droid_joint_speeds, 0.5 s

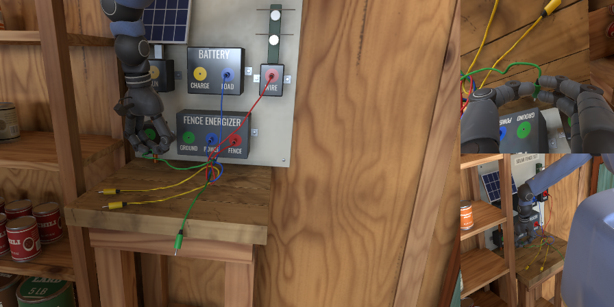R joints 107 5 -123 100 -57 1 96, 751 110 850, 19 0 -98, 4 100 1, 4, tips 0 -15 159, 15 11 159, -15 12 161. Torso joints 674. Camera 159 -465 1093, 83 48 -29, 50 -86 2

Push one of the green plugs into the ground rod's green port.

[0.06, -0.18, -0.06, -0.27, 0.16, 0.26, -0.88, 1.00, 0.000, 0.004, -0.003, 0.000, -0.005, -0.003, 0.000, -0.002, -0.002, -0.001]
